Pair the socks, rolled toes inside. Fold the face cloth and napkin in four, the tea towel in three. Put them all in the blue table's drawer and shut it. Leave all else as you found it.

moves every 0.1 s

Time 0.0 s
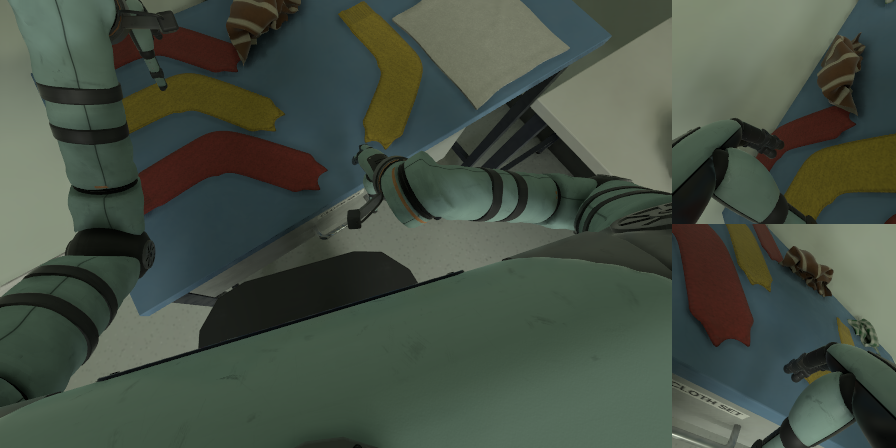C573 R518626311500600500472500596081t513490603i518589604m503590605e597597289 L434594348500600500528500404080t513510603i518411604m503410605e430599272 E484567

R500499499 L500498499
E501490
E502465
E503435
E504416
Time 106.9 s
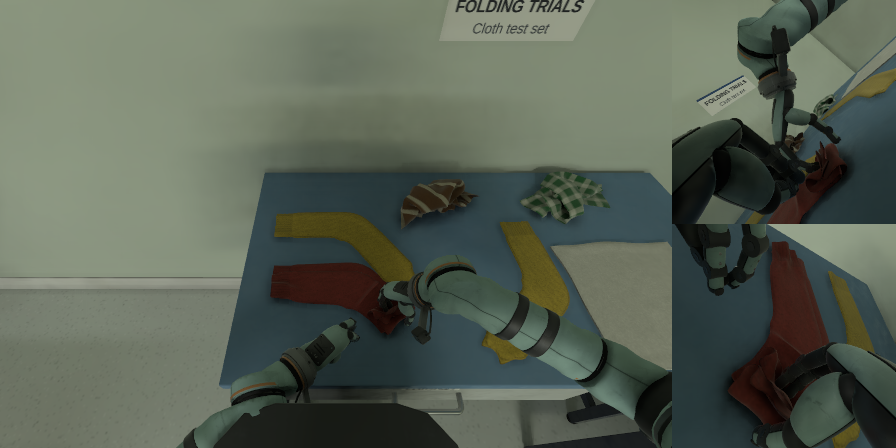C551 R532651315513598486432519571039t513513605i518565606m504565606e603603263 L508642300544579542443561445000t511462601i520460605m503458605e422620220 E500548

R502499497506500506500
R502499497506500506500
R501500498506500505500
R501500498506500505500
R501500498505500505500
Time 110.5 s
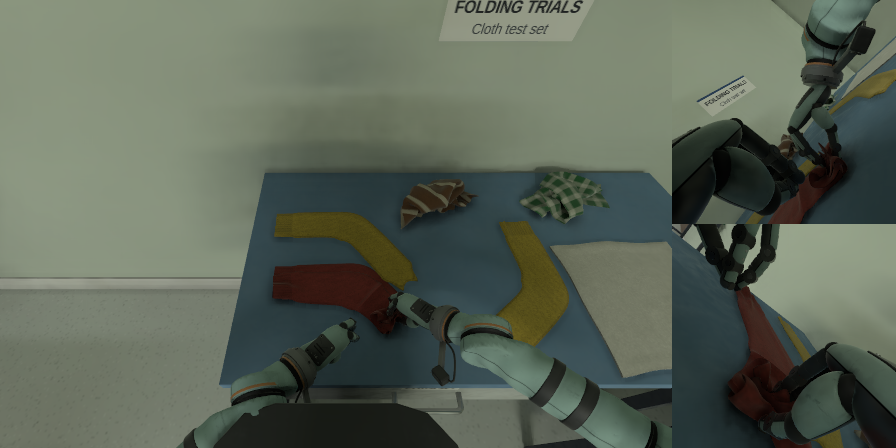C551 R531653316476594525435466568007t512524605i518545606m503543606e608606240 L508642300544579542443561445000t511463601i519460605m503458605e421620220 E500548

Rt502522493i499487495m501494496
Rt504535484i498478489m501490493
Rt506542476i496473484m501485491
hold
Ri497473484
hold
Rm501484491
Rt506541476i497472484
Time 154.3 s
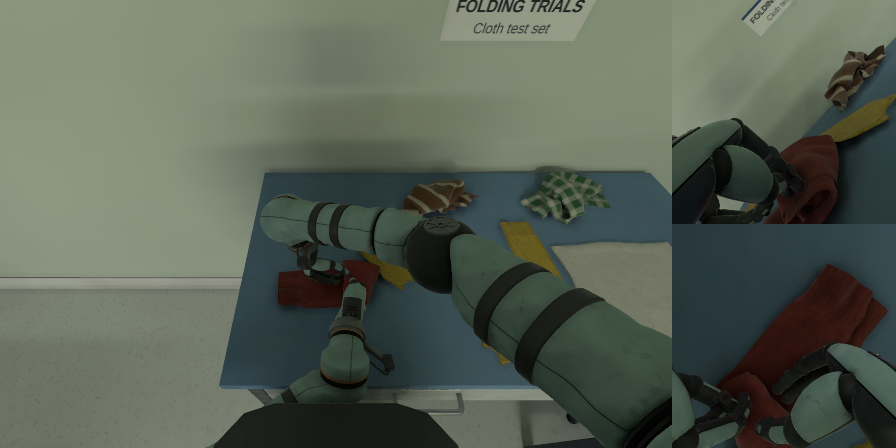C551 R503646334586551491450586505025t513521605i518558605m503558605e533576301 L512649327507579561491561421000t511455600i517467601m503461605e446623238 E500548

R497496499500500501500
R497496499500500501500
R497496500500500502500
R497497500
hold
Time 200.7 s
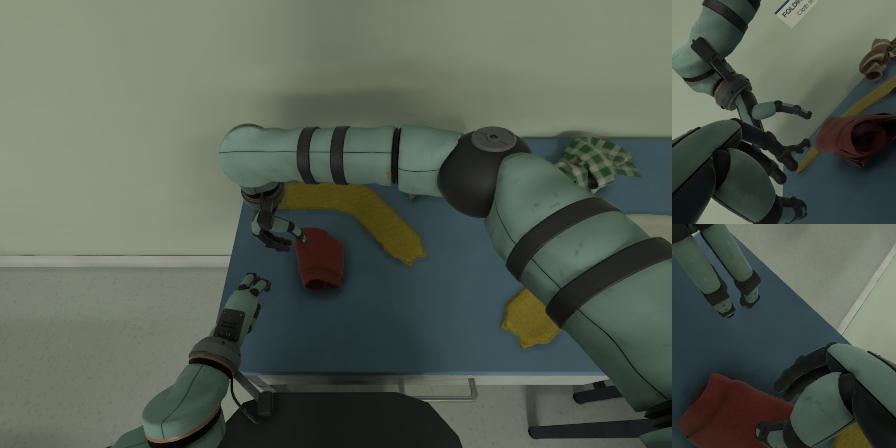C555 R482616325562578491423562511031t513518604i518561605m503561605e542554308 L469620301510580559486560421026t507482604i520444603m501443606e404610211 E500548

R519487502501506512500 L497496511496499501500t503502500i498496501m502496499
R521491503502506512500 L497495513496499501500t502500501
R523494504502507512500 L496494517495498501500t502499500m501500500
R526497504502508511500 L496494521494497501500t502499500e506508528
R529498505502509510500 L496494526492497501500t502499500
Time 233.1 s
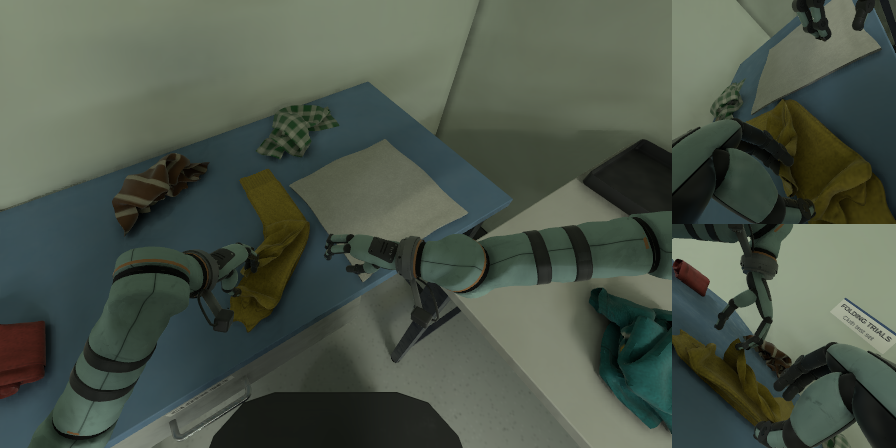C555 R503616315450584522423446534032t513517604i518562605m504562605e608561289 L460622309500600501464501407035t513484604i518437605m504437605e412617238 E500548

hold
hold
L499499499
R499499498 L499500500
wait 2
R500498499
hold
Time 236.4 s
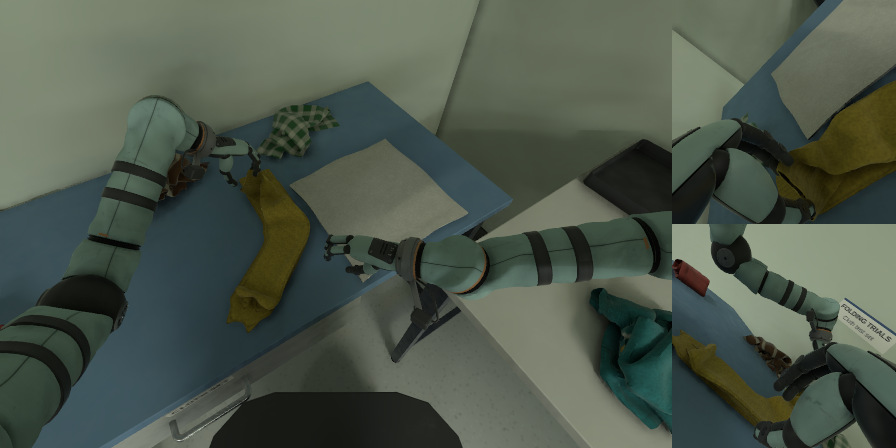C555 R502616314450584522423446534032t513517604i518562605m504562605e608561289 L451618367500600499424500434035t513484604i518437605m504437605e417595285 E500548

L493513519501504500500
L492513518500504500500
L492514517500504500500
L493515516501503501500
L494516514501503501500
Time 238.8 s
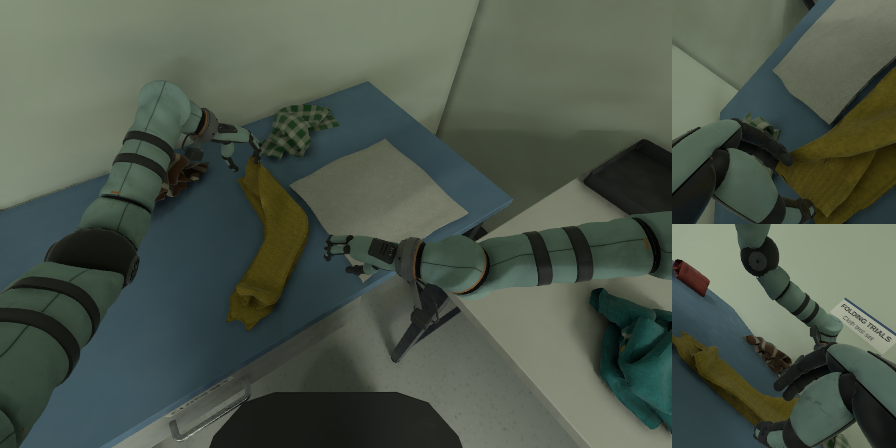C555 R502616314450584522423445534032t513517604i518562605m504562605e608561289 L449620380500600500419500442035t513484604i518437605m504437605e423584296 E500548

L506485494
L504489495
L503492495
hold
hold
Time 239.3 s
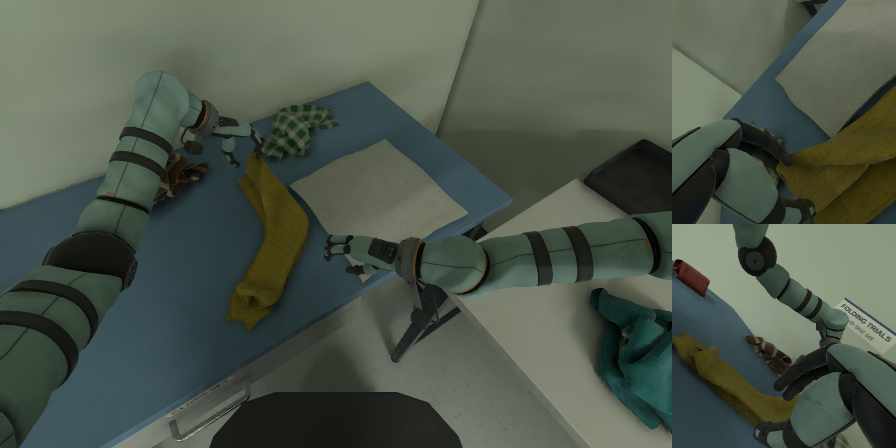C555 R502616314450584522423445534032t513517604i518562605m504562605e608561289 L451615378500600500419500442035t513484604i518437605m504437605e422585295 E500548

hold
hold
L499500499
L497502500
L495505501
L494508501
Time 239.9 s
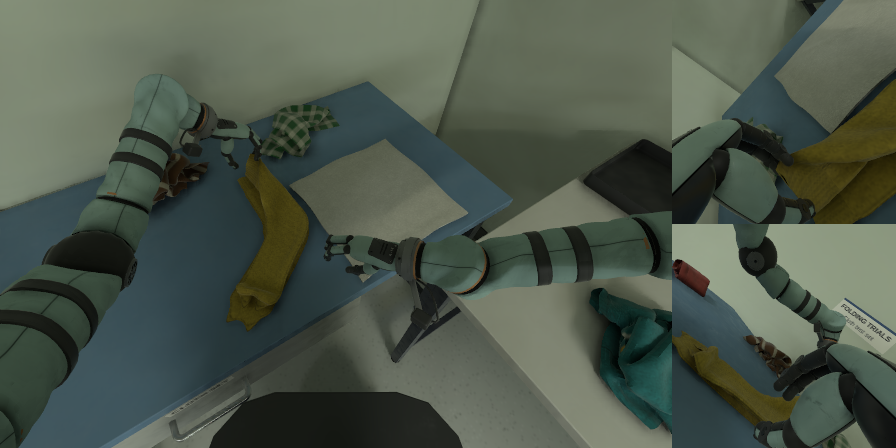C555 R502616314450584522423445534032t513517604i518562605m504562605e608561289 L450617378500600500419500442035t513484604i518437605m504437605e423585296 E500548

L495509502
L495510503
L495510503
L496510503
L497510503
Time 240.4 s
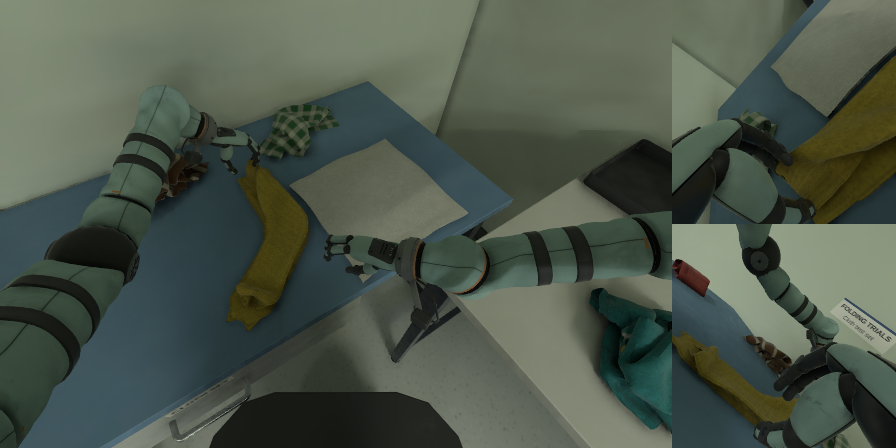C555 R502616314450584522423445534032t513517604i518562605m504562605e608561289 L447624381500600500419500442035t513484604i518437605m504437605e424583297 E500548

L497510503
L499510504
L502510504
L504508505
L505506505
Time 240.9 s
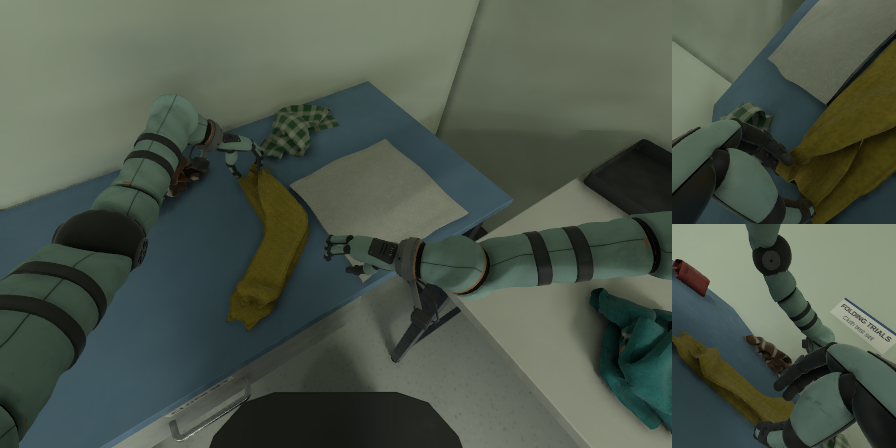C555 R502616314450584522423446534032t513517604i518562605m504562605e608561289 L448630384500600500419500442035t513484604i518437605m504437605e427579300 E500548

L505504502
L503502500
L501500499
hold
L500498498
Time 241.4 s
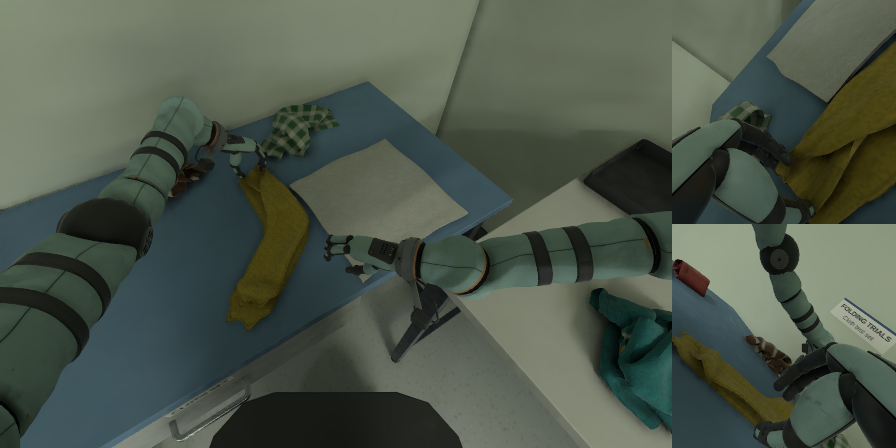C555 R502616314450584522423445534032t513517604i518562605m504562605e608561289 L449632385500600500419500442035t513484604i518437605m504437605e430576302 E500548

hold
hold
Li500493500m500506500
Li500486501m500509500
Li499489501
Li499492501
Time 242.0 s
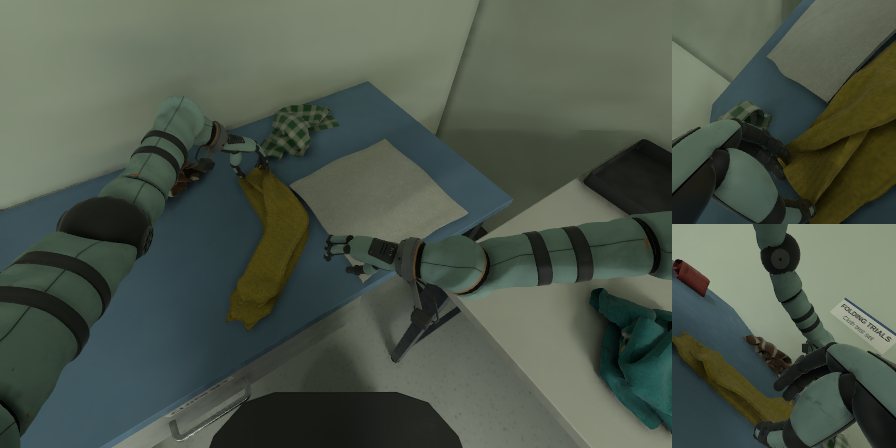C555 R502616314450584522423445534032t513517604i518562605m504562605e608561289 L449632385500600500419500442037t513484604i518426606m504444605e430576302 E500548

Li500493500
Li500493500
Li500493499
hold
hold
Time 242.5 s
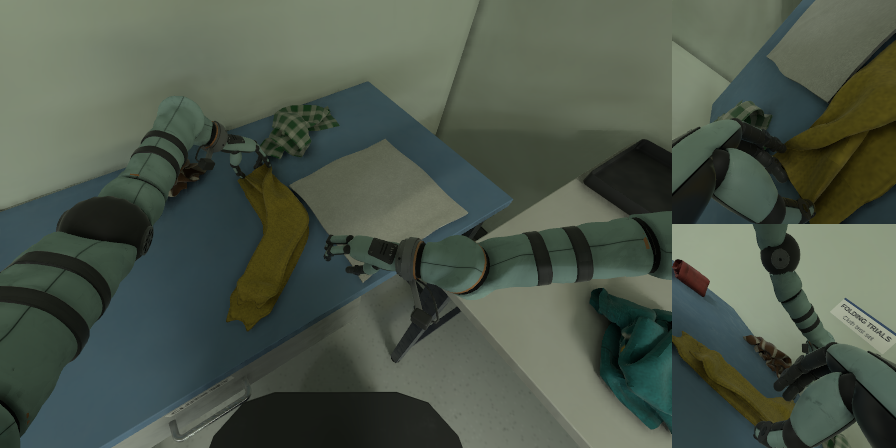C555 R502616314450584522423445534032t513517604i518562605m504562605e608561289 L449632385500600500419500442041t513485604i517416606m504445605e430576302 E500548

hold
hold
L501497497
hold
L500498497
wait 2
L500495497
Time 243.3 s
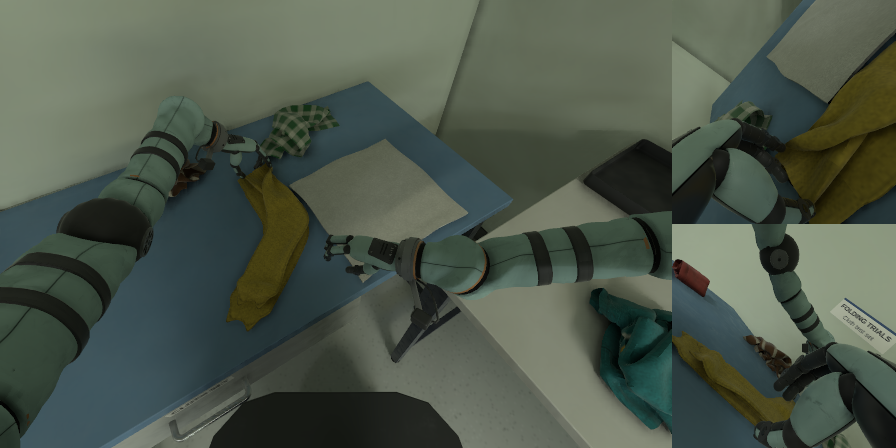C555 R502616314450584522423445534032t513517604i518562605m504562605e608561289 L449632385500600500419500442041t513485604i517415605m504446605e430576302 E500548

L500491498
L499488499
L499485499
L499483499
L499484499
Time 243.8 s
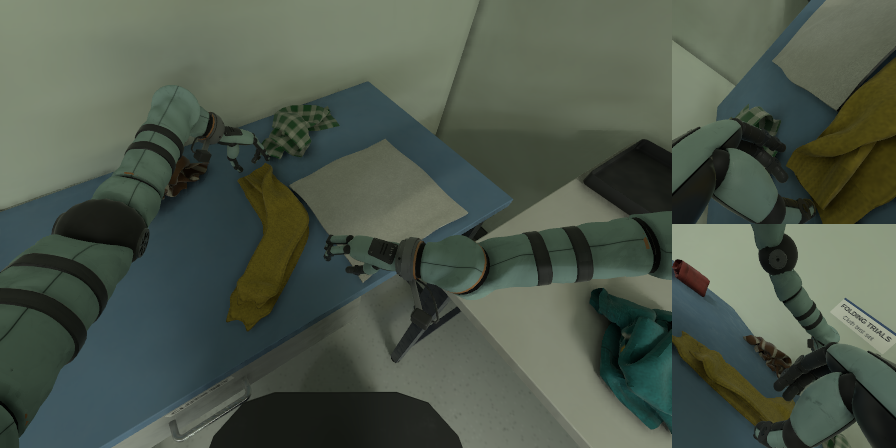C555 R502616314450584522423445534032t513517604i518562605m504562605e608561289 L449626386500600500419500442041t513485604i517415605m504446605e429576302 E500548

L500487499
L500491498
L500494498
hold
hold
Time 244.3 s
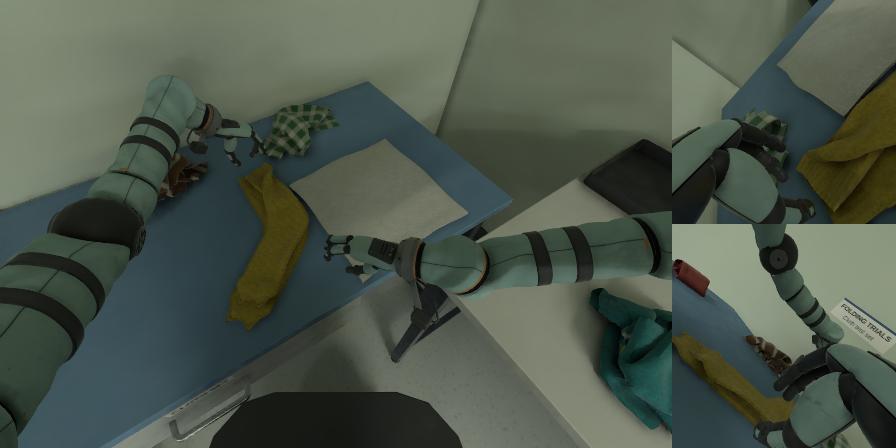C555 R502616314450584522423445534032t513517604i518562605m504562605e608561289 L448622386500600500419500442041t513485604i517415605m504446605e428576302 E500548

hold
R499499497501499500500t500504500i500496500m500495500 L500497492500499500500t500504500i500516501m500487500
R497499495501499501500 L501495485500497500500
R496500492501499502500t500504500i500496500m500495500 L502492477500495500500i500514499
R495501490501499502500t500504500i500496500m500495500 L502491471500494500500
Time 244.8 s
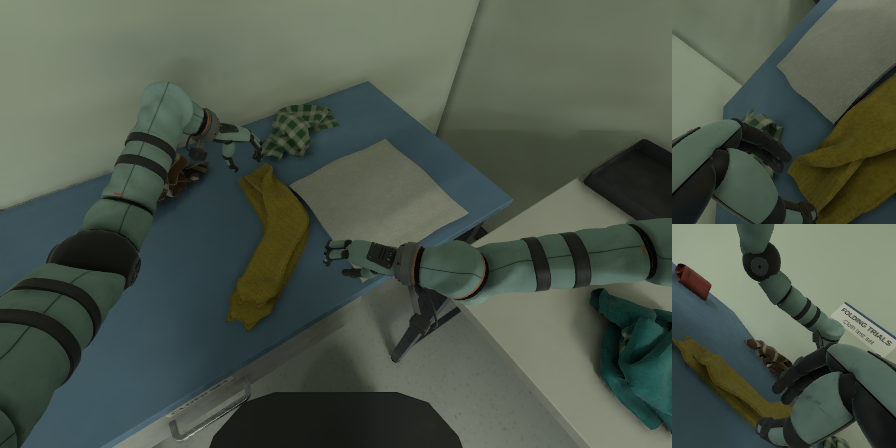C555 R501617312448583522424444532023t513521604i518558605m504557605e608563288 L449620379499600500422500437043t513488604i517432606m504433605e424585296 E500548

R494501489501498502500i500496500m500495500 L503491467500493500500
R494500489501498503500t500504500i500496500m500495500e498510498 L504492465499492499500e490527474
R495501490502499503500t500504500i500496500m500495500 L504493465499492499500e492524475
R495501491501499502500t500504500i500496500m500495500 L504494465499492500500e492520476
R495501492501498502500t500504500i500495500m500495500 L504495465499493500500
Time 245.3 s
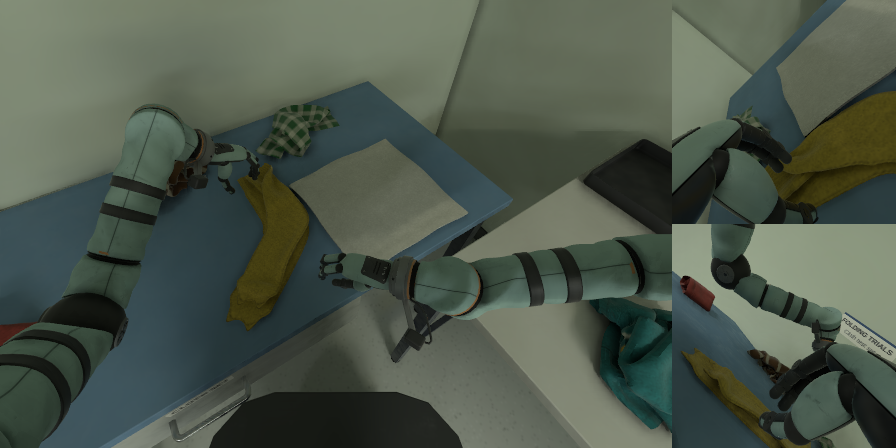C555 R498618307444580522426440529011t513526604i518551605m504549605e608569287 L451617360499600500433500426043t513488604i517433605m504433605e417600281 E500548

R495501493t500504500i500495500m500495500 L504496465499493500500
R496501495t500504500i500495500m500495500 L505497465499493500500
R496501496500500501500t499504500i500495500m500495500 L505498465499493499500
R497501497t499504500i500495500 L506499465499493499500e499514476
R497501497t500504500i500495500 L506500465500493500500
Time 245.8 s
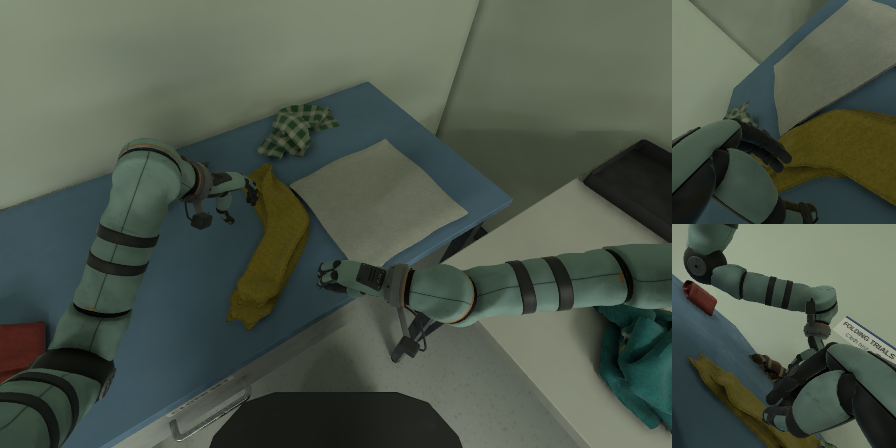C555 R496619306442579522426438528000t513531604i518545606m504542605e607572286 L454616343500600500442500418043t513488604i517433605m504433605e414608267 E500548

R497501498t500505500 L506501465500493500500
R497501499t500503500i500498500 L506502465499493500500
R497501500t501510496i499492497m500496498 L506503466499493500500
R497501500t503521490i498485493m500493496 L507505466499493500500e506512474
R497500500t502515494i499490496m500495498 L508506466499493500500e508512472
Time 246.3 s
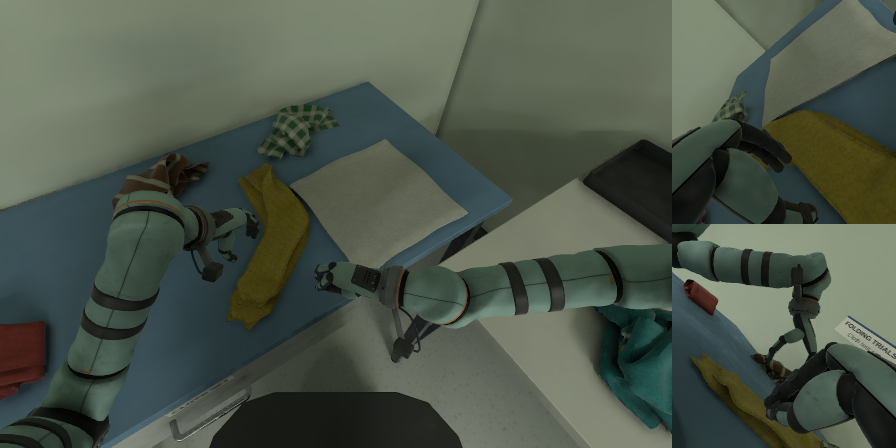C555 R494621306442579522426438528000t511537604i518540605m503540604e605574287 L458619322500600500455500411043t513488604i517433605m504433605e414615252 E500548

R497500501t502508497i499495498m500498499 L508506466499494500500e507510472
R497500502t501500500i499500500m500501500 L507507468499494500500
R498500502i499500500 L506507471500494500500
R498500502t501502499 L505505477500496500500
Ri500498499m500499500 L504504484499498500500
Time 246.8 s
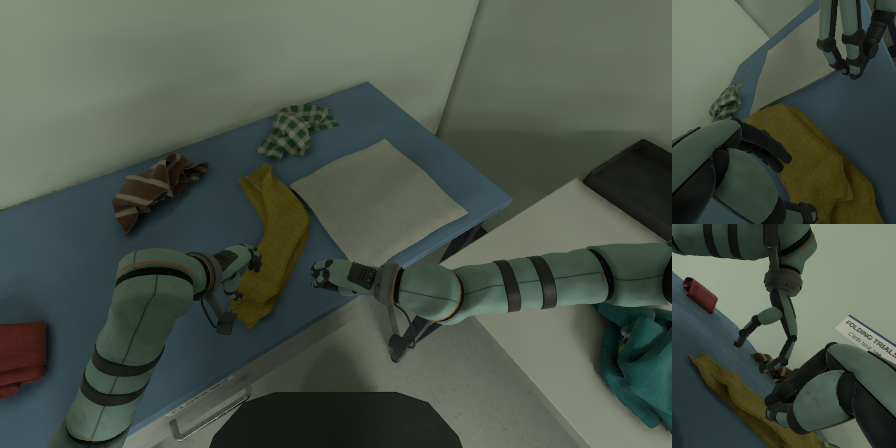C555 R493621307442579522426438528000t512535604i518542606m503541605e604575288 L461622308500600500464500407043t513488604i517433605m504433605e417619237 E500548

R499499500i500498499 L502502492
hold
hold
hold
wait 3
L500499500
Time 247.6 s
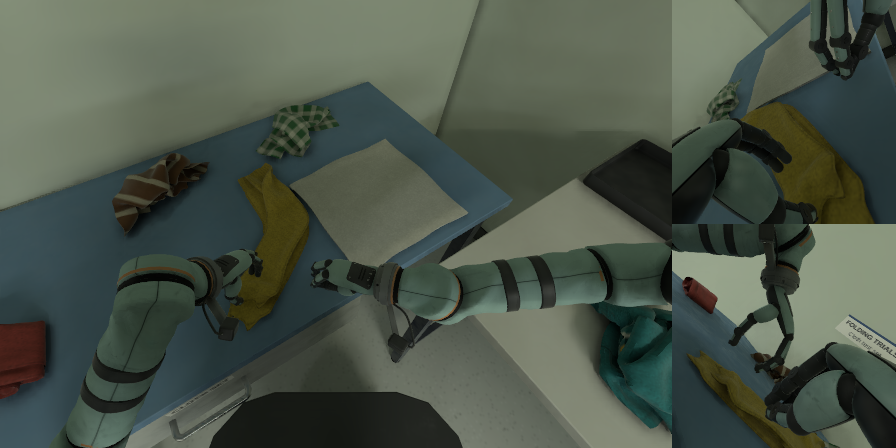C555 R493621307442579522426438528000t512535604i518542605m503541605e603575288 L461623306500600499465499406043t513488604i517433605m504433605e417619235 E500548

hold
L500499500
hold
hold
Rt501503499 Le491497503
Le475490511
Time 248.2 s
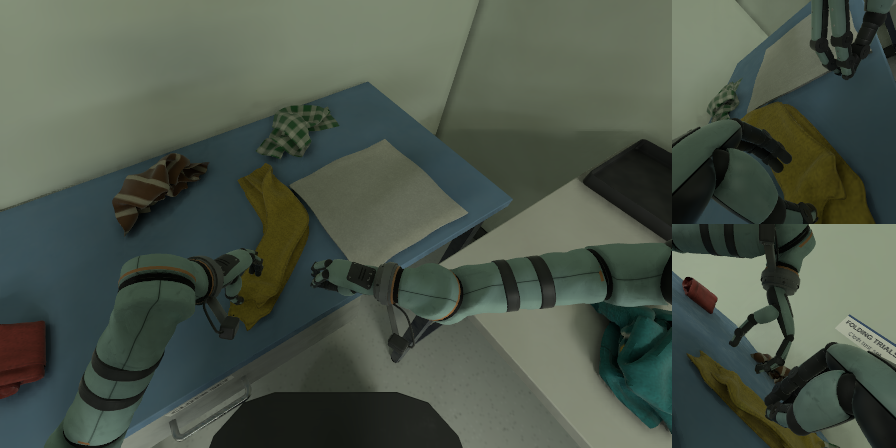C555 R493621307442579522426438528000t512535604i518542605m503541605e603575288 L461623307500600500465500406043t513488604i517433605m504433605e416618236 E500548

Le464483517
Le462479520
Le464476521
Le472479517
hold
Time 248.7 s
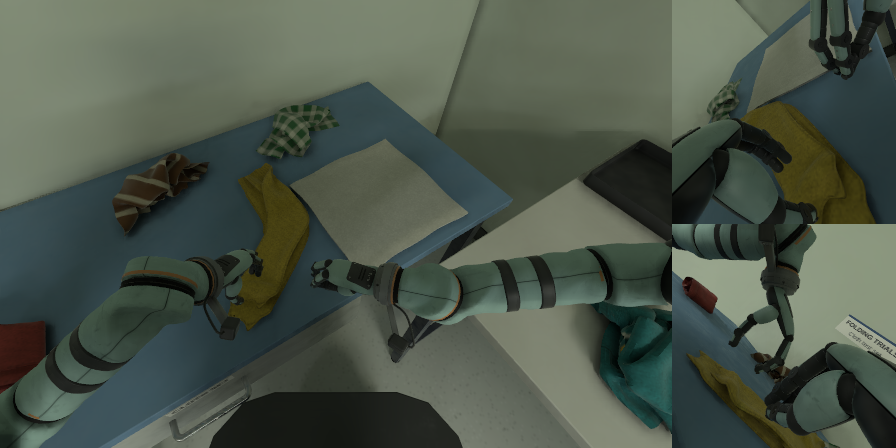C555 R493621307442579522426438528000t512535604i518542605m503541605e604575288 L462623307500600500465500406043t513488604i517433605m504433605e398608246 E500548

hold
hold
L500500498t500497500i500502500m500503500
L499501496t500495500i500505500m500505500
L498503494
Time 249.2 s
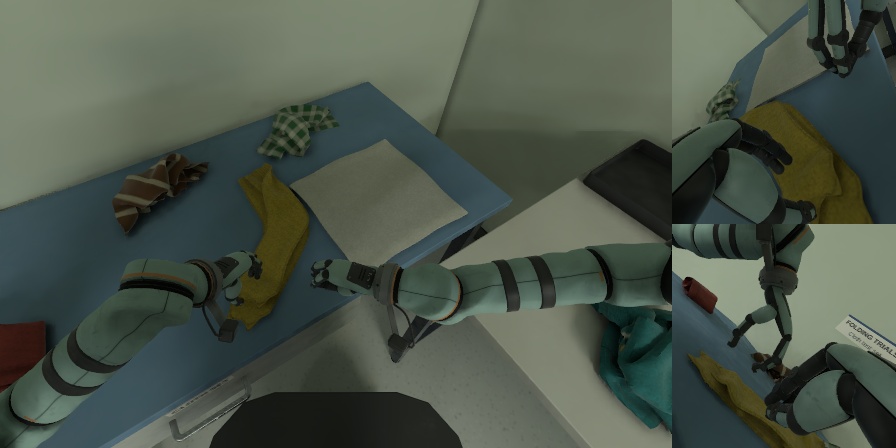C555 R493621307442579522426438528000t512535604i518542605m503541605e603575288 L461624306500600499465499406037t513485604i517436605m504436605e397607245 E500548

L498504492t500495500m500501500
L498505491t501485497i500509499m500505499
L497506492t500497500i500502500m500501500
L498508493501499500500t500503500i501499500
L499509494
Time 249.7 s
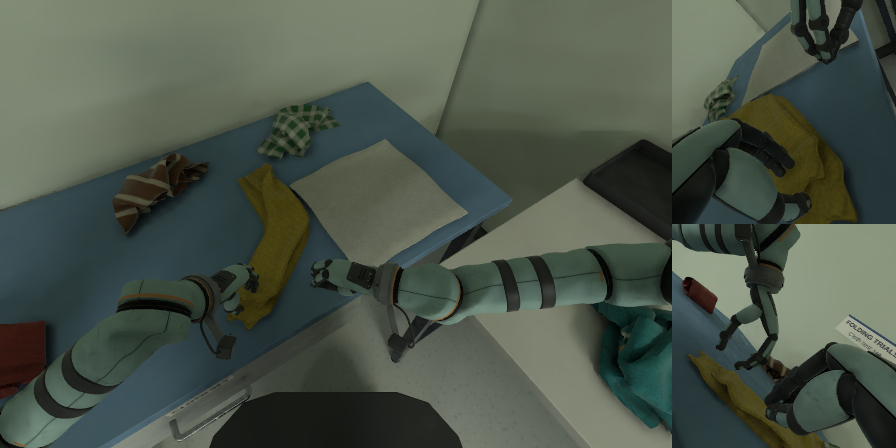C555 R493621307442579522426438528000t512535604i518542605m503541605e603575288 L460628302500600500465500406028t513480604i518439605m504438605e395607239 E500548

L499509496
L499509498501500500500
L500509499502501499500
L500509499502501499500
L500506499
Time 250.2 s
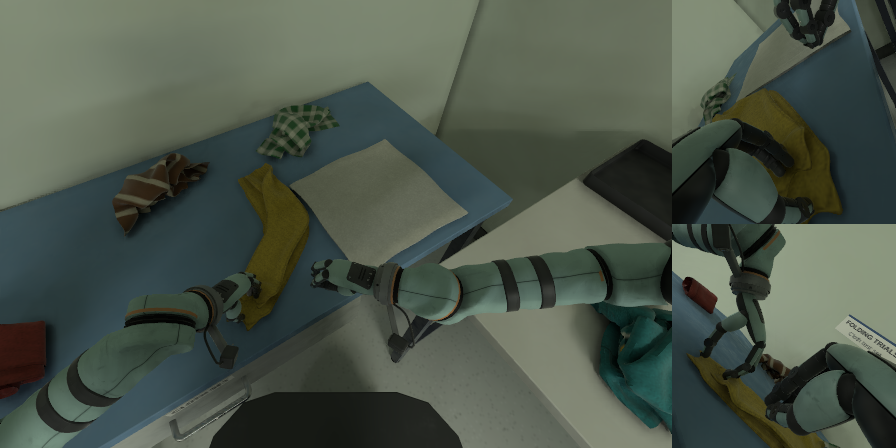C555 R493621307442579522426438528000t512535604i518542605m503541605e603575288 L460634302501600502465503406032t513483604i518438605m504438605e394607234 E500548

L500504499501499500500
hold
hold
hold
L500500500t500498500i499501500m499502500
L501500501t500496500i500504500m500504500
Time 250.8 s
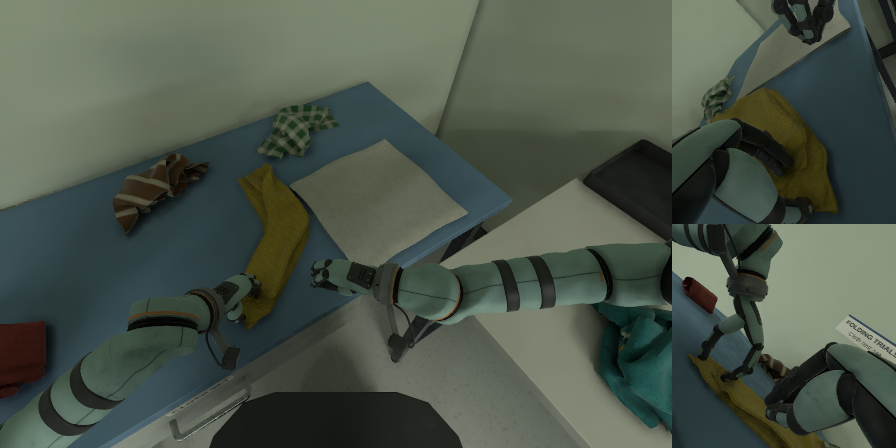C555 R493621307442579522426438528000t512535604i518542605m503541605e603575288 L460635302501600503465504406030t513482604i518439605m503439605e394607233 E500548

L501499502m500504500
Lt500497500i500504500m500504500
L501500501t500497500i500503500m500504500
L501500502t500497500i500503500m500504500
Lt500497500i500503500m500504500
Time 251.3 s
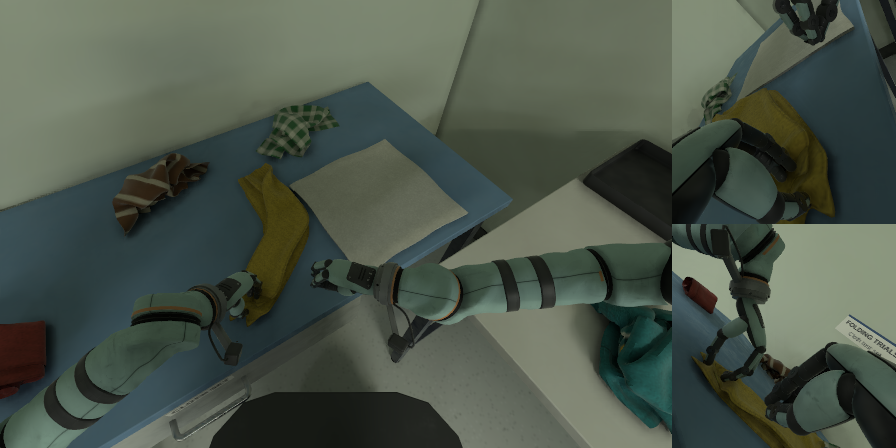C555 R493621307442579522426438528000t512535604i518542605m503541605e603575288 L460635303501600503465503406020t513477604i518445605m504445605e395608235 E500548

L501500501t500497501i500503501m500504501
L501500502t499497500m500504500
L501500502t499496500i500503500m500504500
L501500502t500495500i500505500m500505500
Lt500495500
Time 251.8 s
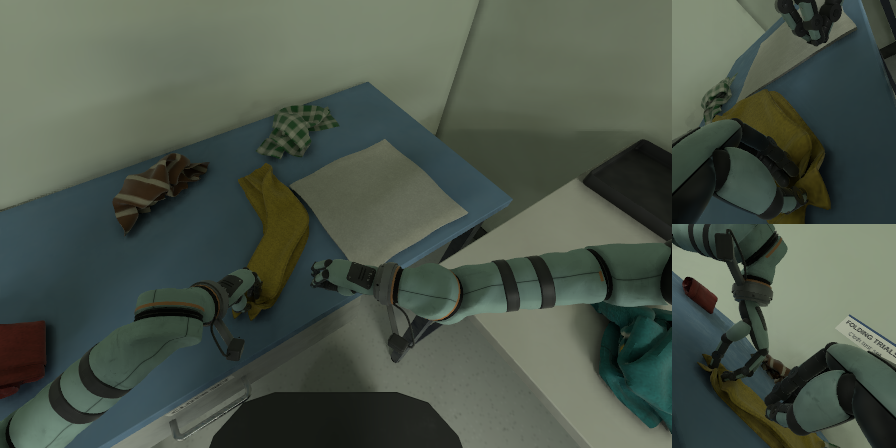C555 R493621307442579522426438528000t512535604i518542605m503541605e603575288 L461635305501600503465503406008t513472605i518451605m504451605e396608236 E500548

Ri499497499 L500500500t500495500i500504500m500504500
Lt500495500i500505500m500505500
Lt500494500
Ri500497499 Lt500494500i500505500m500505500
Lt500493499i500505499m500505500
